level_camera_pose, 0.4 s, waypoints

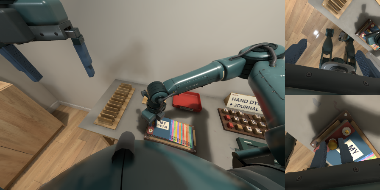R 50 441 233, 0 100 0, 71 0 70, 27. L -184 125 189, 0 100 0, 99 0 14, 110. Base. Head -8 47. Camera 526, 0 73 69, 100 0 0
R512610308500600500571500570027 L454531297500600500599500514110 B500500500 E500500

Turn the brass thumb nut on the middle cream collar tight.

R513610308500600500482500598027 L454532297
